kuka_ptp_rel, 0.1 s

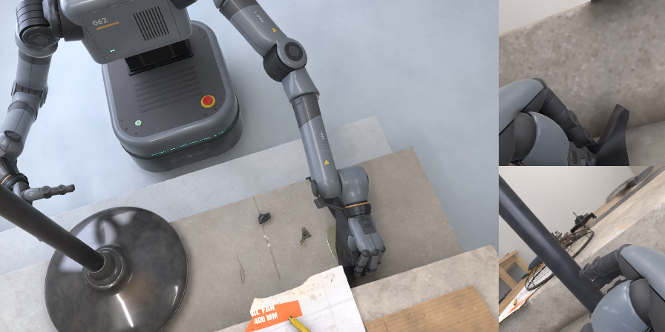R joints -8 30 18 129 77 -47 49, 542 -269 221, 35 92 -18, 94 -34 9, 96, tips 17 -13 122, 29 106 124, 6 107 125, -18 107 121. L joints 49 37 -40 41 72 -6 10, 840 358 21, 56 -29 -77, -83 -23 -52, 0, tips 16 -40 124, 24 -50 125, 6 -47 123, -14 -43 56. Torso joints 154. Camera 1102 163 1302, -44 1 -90, 27 95 -12

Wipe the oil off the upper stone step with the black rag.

L: PTP_REL {A1 -4.46, A2 -0.65, A3 6.19, A4 4.82, A5 -10.19, A6 -2.03, A7 4.92}
